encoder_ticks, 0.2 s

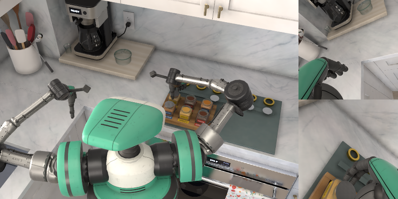R joints -43 130 47 109 73 -66 87, 551 -249 91, -1 1 -100, 90 -44 -1, 43, tips 15 17 125, 24 75 125, 7 76 125, -10 41 64, -21 39 59. L joints 111 78 -71 135 85 -92 57, 392 228 222, 0 0 -100, -100 0 0, 96, tips 15 12 123, 21 -106 124, 4 -106 125, -13 -107 122, -28 -104 102. Torso joints 251. Base. Camera -659 -8 1258, 71 -7 -70, -11 -99 -2
1559,3531,2578,3288,2875,1302,3032,43,15,17,125,24,75,125,7,76,125,-10,41,64,-21,39,59,3316,2931,1246,3585,3017,1004,2693,96,15,12,123,21,-106,124,4,-106,125,-13,-107,122,-28,-104,102,251,0,0,2048

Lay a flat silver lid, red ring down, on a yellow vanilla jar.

1559,3531,2577,3289,2875,1303,3032,48,15,15,125,24,78,125,7,79,125,-10,41,64,-21,39,58,3316,2931,1246,3585,3017,1004,2693,96,15,12,123,21,-106,124,4,-106,125,-13,-107,122,-28,-104,102,251,0,0,2048
